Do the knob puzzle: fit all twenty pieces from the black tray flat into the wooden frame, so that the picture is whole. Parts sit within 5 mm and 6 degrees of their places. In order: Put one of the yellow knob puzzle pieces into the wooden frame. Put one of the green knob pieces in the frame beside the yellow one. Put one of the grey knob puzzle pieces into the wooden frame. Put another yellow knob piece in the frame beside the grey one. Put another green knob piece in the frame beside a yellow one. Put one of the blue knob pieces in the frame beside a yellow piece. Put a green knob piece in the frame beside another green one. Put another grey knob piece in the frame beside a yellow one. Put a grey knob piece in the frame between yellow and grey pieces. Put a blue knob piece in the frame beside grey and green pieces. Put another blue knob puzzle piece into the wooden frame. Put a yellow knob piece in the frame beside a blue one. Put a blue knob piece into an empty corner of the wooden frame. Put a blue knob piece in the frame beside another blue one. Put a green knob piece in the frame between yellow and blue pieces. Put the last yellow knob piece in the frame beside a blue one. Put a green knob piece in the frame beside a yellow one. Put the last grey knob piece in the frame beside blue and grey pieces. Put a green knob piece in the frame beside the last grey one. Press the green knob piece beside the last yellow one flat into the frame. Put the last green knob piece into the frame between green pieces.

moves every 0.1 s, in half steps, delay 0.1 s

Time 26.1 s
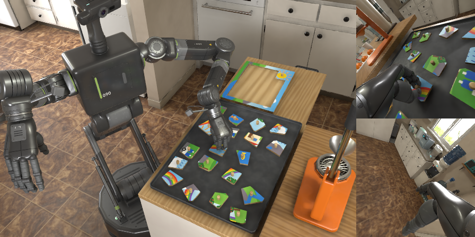C543 R400662383500600500514500401096t515488623i521606624m504606625r487607622l472604602e339660437 L520768490500600500456500590005t515465624i524445625m506444625r490460563l479461557e533713588

L511448520500492500500t500496499l500499498
L528452542500482500500m500503499r500499498
L548468565500474500500
L565482590500464500500
L575492603500460500500
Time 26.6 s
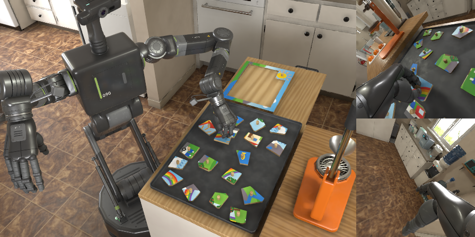C543 R400662383500600500514500401096t515488623i521606624m504606625r487607622l472604602e339660437 L528759500500600500444500583005t515465624i524445626m506444625r490459560l479460555e532704595

L579496610500456500500
L580498609501456501500
L582498610500454500500
L580498609501456499500e458436545
L582498610501456499500
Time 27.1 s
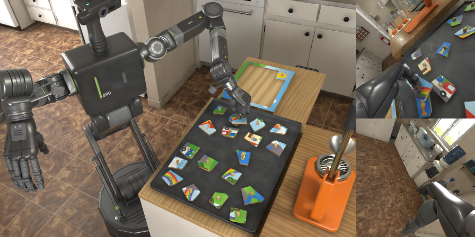C543 R399662383500600500514500401096t515488623i521606624m504606625r487607622l472604602e339660437 L548758527500600500417500555005t515465624i524445626m506444625r490459560l479460555e523681613

L580498609500456500500
L580500609500454500500
L580500609501454499500
L579502607501456499500
L580506609501456499500
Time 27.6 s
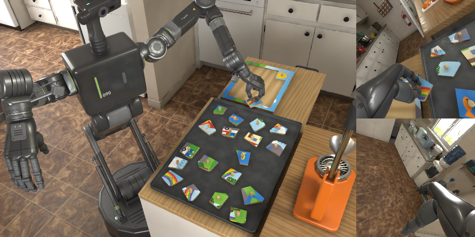C543 R399662384500600500514500401096t515488623i521606624m504606625r487607622l472604602e339660437 L569759555500600500402500519005t515465624i524445626m506444625r490459560l479460555e514670620

L579510607500456500500
L579510607500456500500
L579510607501456499500t500494499r500499499l500500499
L579512607503456500500t500494498i500503499l500499499
L578512603501456499500t500493498r500499498l500499498
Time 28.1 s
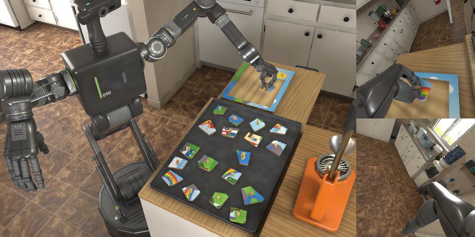C543 R400662384500600500514500401096t515488623i521606624m504606625r487607622l472604602e339660437 L590762582499600500402499480005t515464624i524445626m506444625r490459560l478460554e514669620

L576512601501458499500
L565518590501462499500m500504498
L552526572500470500500r499499499
L531534542501482499500
L516534520501490499500
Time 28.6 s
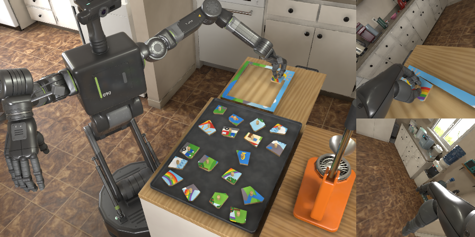C543 R400662384500600500514500401096t515488623i521606624m504606625r487607622l472604602e339660437 L607768605499600500414499450004t515464624i524445626m506444625r490458558l478459552e521679615

L504526504
L500512500
L497504497
hold
hold
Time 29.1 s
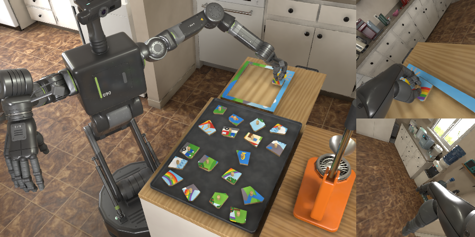C543 R400662384500600500514500401096t515488623i521606624m504606625r487607622l472604602e339660437 L608772606500600500414500448004t515464624i524445626m506444625r490457558l478459552e522682614

hold
hold
hold
L497496497
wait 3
L500500500
L500502500506500500500
L500506500
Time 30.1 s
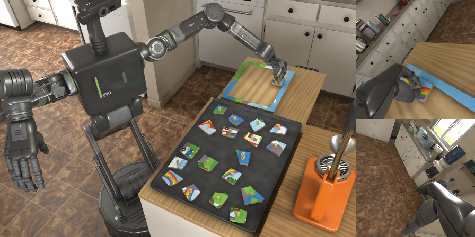C543 R400662384500600500514500401096t515488623i521606624m504606625r487607622l472604602e339660437 L608772606500600500414500448004t515464624i524445626m506444625r490457558l478459552e522682614

L499508499
L499508499
L500508500
L503506500
L503504500
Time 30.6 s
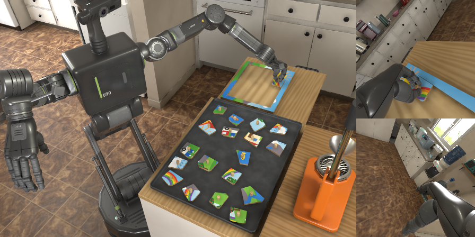C543 R400662384500600500514500401096t515488623i521606624m504606625r487607622l472604602e339660437 L608775606499600503414501448004t515464624i524445626m506444625r489457558l478459552e523684613

hold
L500500500
hold
L499498499
hold
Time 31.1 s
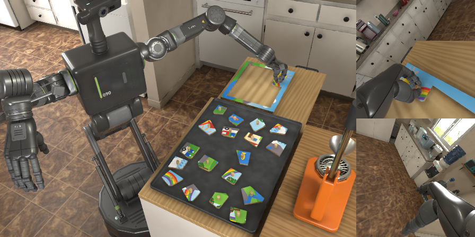C543 R400662384500600500514500401096t515488623i521606624m504606625r487607622l472604602e339660437 L609776606499600503414501448004t515464624i524445626m506444625r489457558l478459552e524685612

hold
L499500499500500497500t500497499i499502499m500502499
L497500500499500496500t500499500i500501500m500501500
L496500498t500501500i500499500m500499500
L499498499t500501500i500498500m500498500
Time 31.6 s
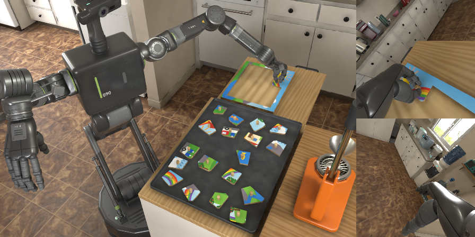C543 R400662384500600500514500401096t515488623i521606624m504606625r487607622l472604602e339660437 L608776606501600502414502448005t515465624i524445626m507444626r490457558l478459552e524684612

Lt500502500i500497500m500498500
L499496499t500503500i500497500m500497500
L499486499t500508500i500491500m500491500r500500502l500500502
L499472499i500490500m500491500l500500503
L495456489500504500500r501503504l501502505
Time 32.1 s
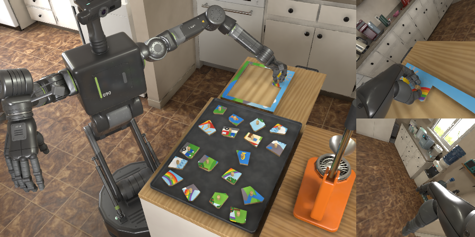C543 R400662384500600500514500401096t515488623i521606624m504606625r487607622l472604602e339660437 L608776606501600502414502448015t515469624i524440626m507439626r490458558l478459553e524684613

L487446474500510500500r500501503
L473450445500522500500i499499500r500499503l500500502
L459460415499534501500r500499503l500500502
L445474392500544503500r500500502
L439480382500550503500e483480514
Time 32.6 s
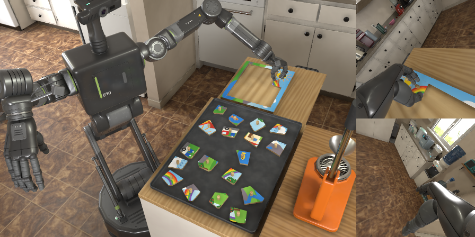C543 R399662384500600500514500401096t515488623i521606624m504606625r487607622l472604602e339660437 L604765596501600502408502461027t515474624i524432626m507433626r490458563l478460558e519676616

L433484379499550501500r500501501e487490512
L430484379499552501500
L424482382499552501500r500501501
L424484384499552501500
L420488386499552501500r500500501
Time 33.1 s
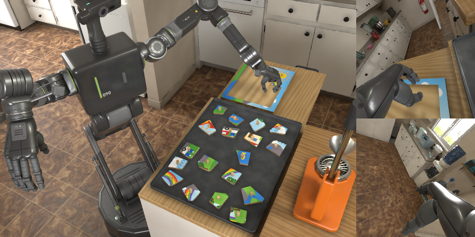C543 R400662384500600500514500401096t515488623i521606624m504606625r487607622l472604602e339660437 L585761564501600501400501508027t515474624i523432626m507433626r490460565l478461559e516672619

L419492387499552501500
L413494390499554501500
L410496393499554501500
L406498394499554501500
L407498398500552500500
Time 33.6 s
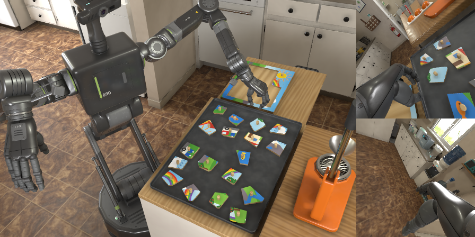C543 R400662384500600500514500401096t515488623i521606624m504606625r487607622l472604602e339660437 L565759539501600500413500548027t515474624i523432626m507433626r490460566l478461559e519675617

L403498399500554500500
L401498401500554500500
L398500406500552503500
L395500409500552503500
L394498413499552501500
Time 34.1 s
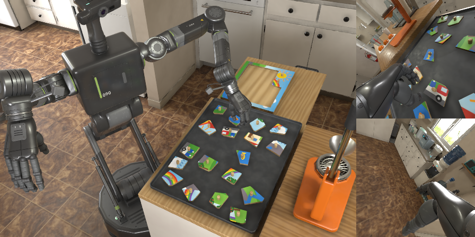C543 R400662383500600500514500401096t515488623i521606624m504606625r487607622l472604602e339660437 L541759514501600501444500583027t515474624i523432626m507433626r490460566l478461559e526687609

L392498415500552500500
L389498417500552500500
L385498419500554500500e522582413
L382498424499554501500
L382498427499552501500
